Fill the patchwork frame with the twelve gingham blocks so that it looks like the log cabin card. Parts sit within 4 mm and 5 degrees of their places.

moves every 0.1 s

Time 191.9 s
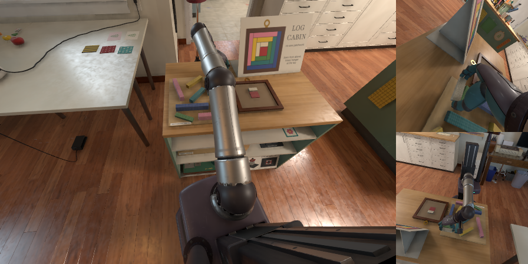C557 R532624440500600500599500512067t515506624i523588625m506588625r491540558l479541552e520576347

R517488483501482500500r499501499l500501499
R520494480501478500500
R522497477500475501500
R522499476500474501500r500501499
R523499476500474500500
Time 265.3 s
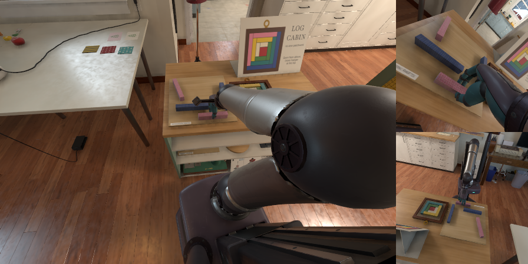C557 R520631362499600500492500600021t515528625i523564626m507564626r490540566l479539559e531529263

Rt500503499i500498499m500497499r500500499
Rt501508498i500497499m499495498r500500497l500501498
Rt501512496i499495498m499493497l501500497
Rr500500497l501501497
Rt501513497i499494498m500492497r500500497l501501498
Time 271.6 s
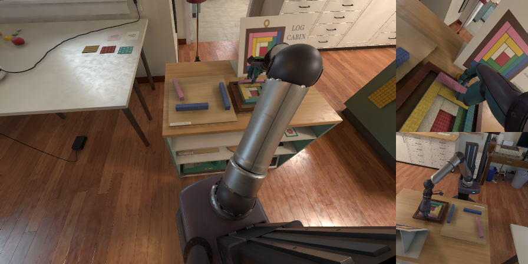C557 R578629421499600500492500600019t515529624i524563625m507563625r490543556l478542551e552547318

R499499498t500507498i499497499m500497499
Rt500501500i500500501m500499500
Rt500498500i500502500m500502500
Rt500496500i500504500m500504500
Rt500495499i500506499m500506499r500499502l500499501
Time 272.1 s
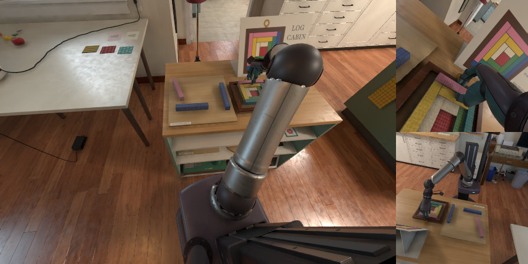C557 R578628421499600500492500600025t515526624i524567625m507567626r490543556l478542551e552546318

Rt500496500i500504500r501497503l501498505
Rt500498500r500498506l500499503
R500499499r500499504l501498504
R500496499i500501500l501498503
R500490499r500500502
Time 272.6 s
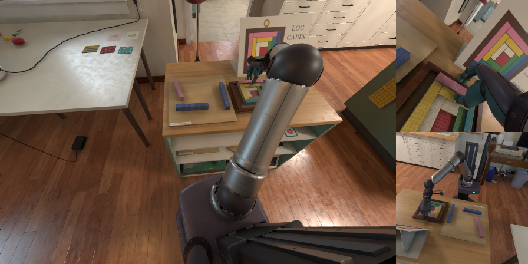C557 R578628421499600500492500600032t515523624i524570625m507570625r490540562l479539557e552546318

R497482498500501500500r500500502l500500502
R491474498500503500500r500500502
R480473497500507500500r500500502l500500501
R465479496500513500500r500500502l500500501
R451488494500518500500r500500502
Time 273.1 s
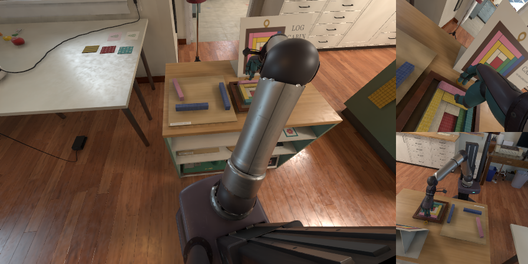C557 R571620420499600500501500600032t515523624i524571625m507570625r490540565l478539559e546543315

R440494493500522500500
R433496492500524500500
R430497492500525500500
R429498491500526499500
R429498492500526499500
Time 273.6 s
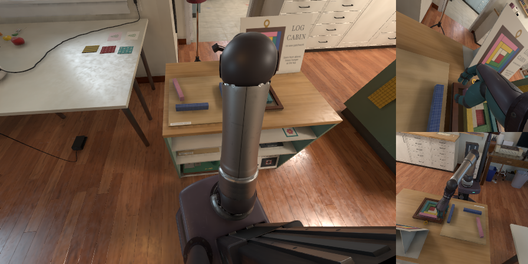C557 R544619418499600499534501594032t515523624i524571625m507570625r490540566l478539559e523538310

R428498492501526500500
R428498492501526500500
R428498492500526500500
R428498492500526500500
R429499492500527499500
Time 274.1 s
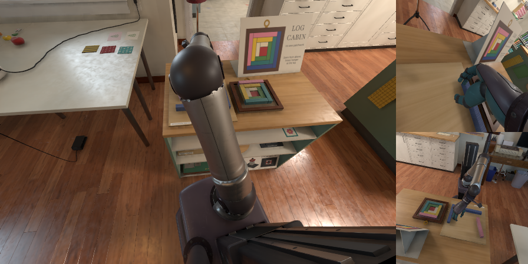C557 R515618415499600500565501576032t515523624i524571625m507570625r490540566l478539559e501542307

R429499492500527499500
R429499492500526500500
R429499491500526500500
R431504491500525500500
R437511492499523500500
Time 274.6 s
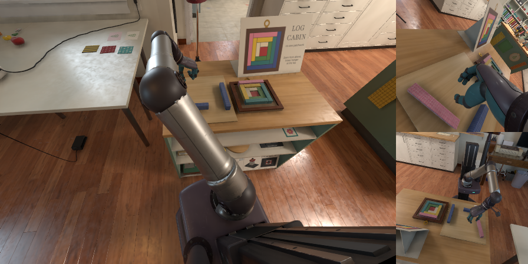C557 R487619413500600501588500548032t515523624i524571625m507570625r490540566l478539559e483553310

R448517494499519501500
R462518495499514501500
R477514497500509501500
R489508498
hold
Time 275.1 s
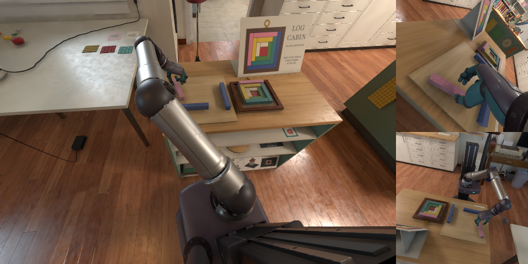C557 R474624411500600500595500533032t515523624i524571625m507570625r490540566l478539559e475564315

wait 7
R502499500
hold
hold
hold
R502502499
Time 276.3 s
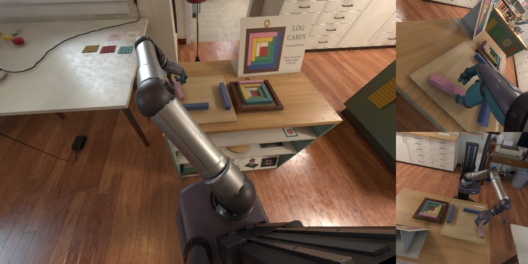C557 R474625412499600500595501533032t515523624i524571625m507570625r490540566l478539559e475564315

R503506499
R503512499
R502515500
R501515500
R501511500t500505500i500495500m500495500
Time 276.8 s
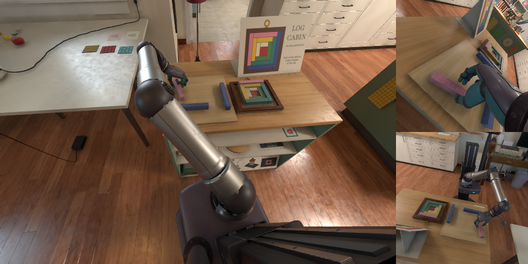C557 R475630412499600500595501533032t515523624i524571625m507570625r490540566l478539559e475565315

hold
Rt500505500i500495500m500495500
R501501500t500504500i500495500m500495500
R501500500t501502500i500499500m500499500
Rt501506498i499498499m499498499r500501498l501501499
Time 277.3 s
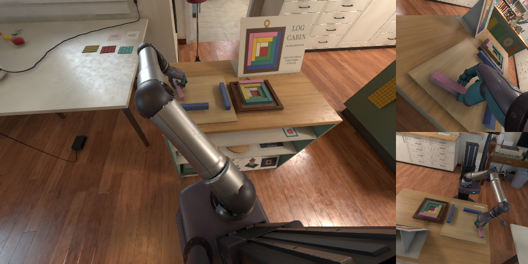C557 R475631412499600500595501533021t515528625i524564626m507564625r490540566l478539559e474566315

Rt501512496i499496498m499497498r500500497l501501497
Ri499495498m500496498r500500497
Rt501511497i499494498m500494498r500500497l501500497
Rr500500497
Rr500500497l500500498
R501496499r500500497l500500498
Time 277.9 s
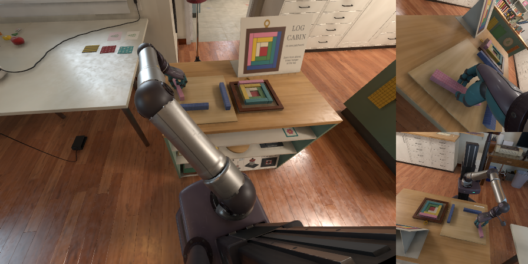C557 R475631412499600500595501533019t515530624i523564625m506564625r490540561l479540555e474566315

R501492499
R502482499i500494499r500501497l500501498
R503471499
R509466499500501500500
R519468498r499501499l500501499
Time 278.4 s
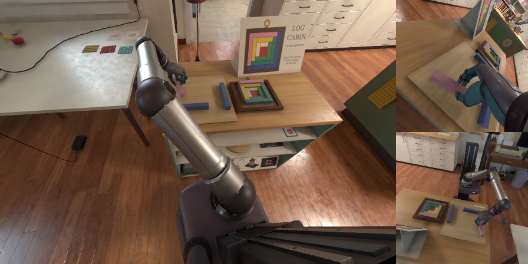C557 R475623412499600500595500532019t515530624i524564625m506564625r490541557l479541552e476564315

R532476496500503500500
R546486494500504500500
R558493493500505500500r500502499
R566498492500505500500
R570499492500506500500
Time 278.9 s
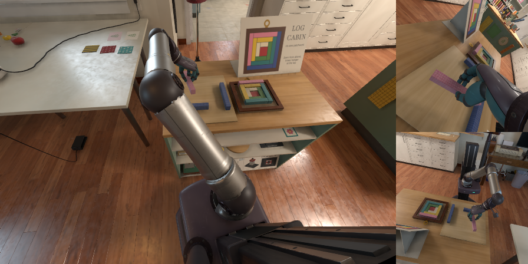C557 R493618410499600500596500528019t515530624i524564625m506564625r490543556l478541551e482556312

R571499491500506500500
R571499491500506500500
R571499491500506500500
R572500491500506500500
R572500491500506500500
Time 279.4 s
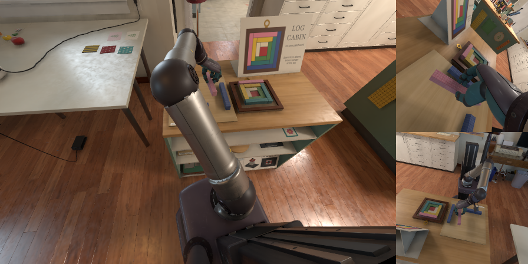C557 R521618406499600500598501519019t515530624i524564625m506564625r490543556l478541551e490549311

R572500491500506499500
R572500491500506499500
R567502492500506500500
R561507493500506500500
R550508494
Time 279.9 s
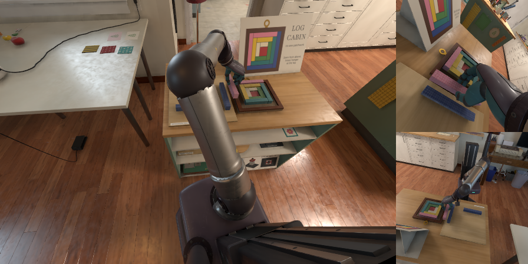C557 R549619403499600500599501511019t515530624i524564625m506564625r490543556l478541551e498547314

R537506495500503500500
R523503496
R512501497
hold
hold
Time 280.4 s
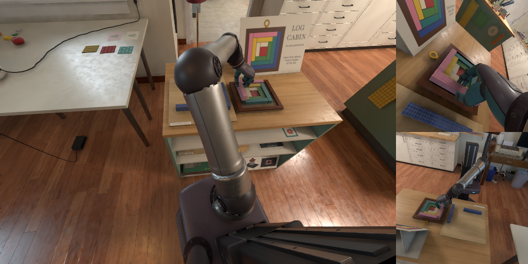C557 R558621402499600500600501509019t515530624i524564625m506564625r490543556l478541551e501547316

hold
hold
Rt500510498
hold
hold
hold
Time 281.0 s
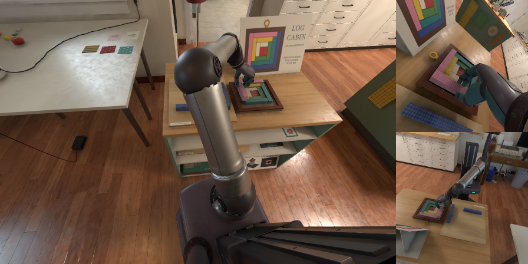C557 R559621401499600500600501509019t514530624i524564625m506564625r490543556l478541551e501547316

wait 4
R500500500
hold
hold
R501503499500501500500
R501506499
R502511499500502500500
R502514500500502500500
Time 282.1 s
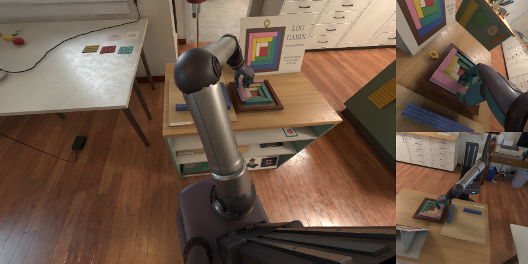C557 R559622402499600500600501508019t514530624i524563625m506564625r490543556l478541551e501548317

R503512500500502500500
R503508500
R504505499
R504503499
R503503500
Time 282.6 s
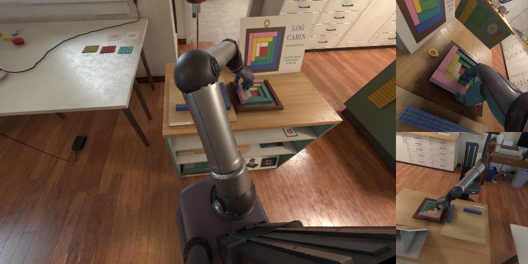C557 R560626402499600500600501506019t514530624i524563625m506564625r490543556l478541551e500549318

R502504500
R501505500
R501505499t502511497
R501504500
hold
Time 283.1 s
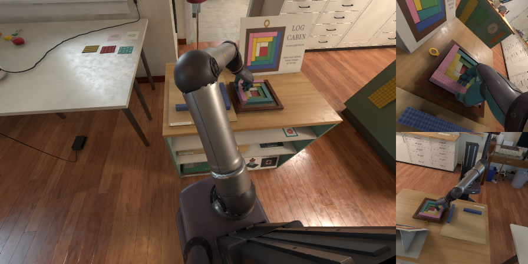C557 R560628402499600500600501506019t514529624i524563625m506564625r490543556l478541551e500550319

R500501500
hold
hold
Rt501506499i499497499m500497499
R501499499t499500500i500499500m500499500
Rt500498500i500502500m500502500
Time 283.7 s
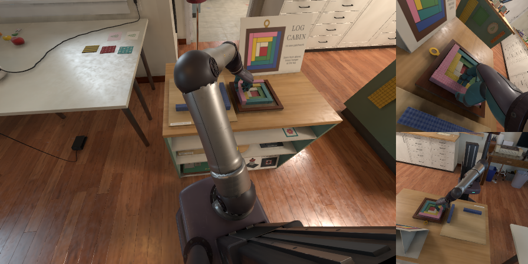C557 R560629402499600500600501506020t514529624i524564625m506564625r490543556l478541551e500550319

Rt500496500i500505500m500505500
hold
Rt500497500r500499501l500500501
R501500500i500502500r500498503
Rt501499500m500501500r500499503l501498505
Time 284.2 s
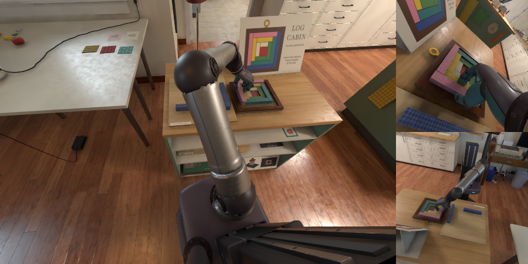C557 R560629402499600500600501506029t514524624i524569625m506569625r490542557l478541552e500550319

R501497500t501498500i500502500m500502500r500499506l500499503
R500491499r500499505l501497504
R499483498500499500500t500499500r500500504l501498503
R496474497500497500500r500500502l501499503
R491474496500493500500r500500502
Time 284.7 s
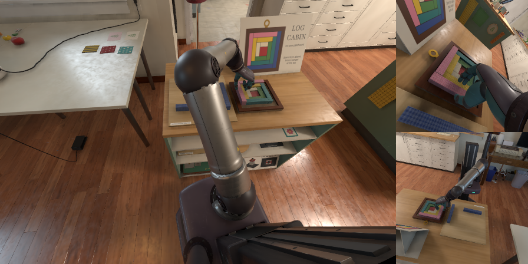C557 R560624402499600500600501507033t515523624i524571625m506571625r490541564l479538558e501549318

R484479493500488500500
R476488490500484500500r500500501l500501501
R470494487501479500500r500499501
R466498486500477500500
R464499485500475500500
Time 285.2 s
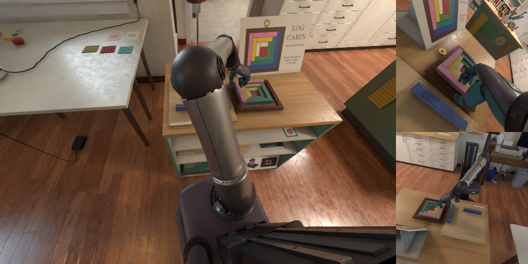C557 R550619398500600500596500529033t515523624i524571625m506571625r490540566l479539559e501541306

R463499485500475500500
R463499485500474500500
R464499485500474500500
R464500485500474500500
R464500484500475501500
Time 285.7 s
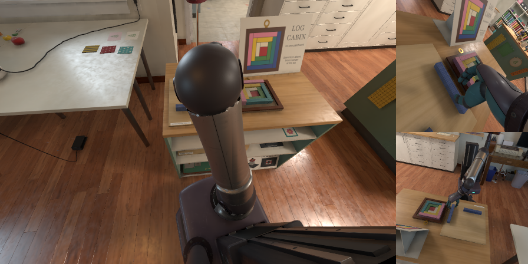C557 R535619393500600500579500561033t515523624i524571625m506571625r490540566l479539559e506535292

R464500484500475501500
R463499484500475501500
R463499485501474500500
R464499485501474500500
R464499485500474500500
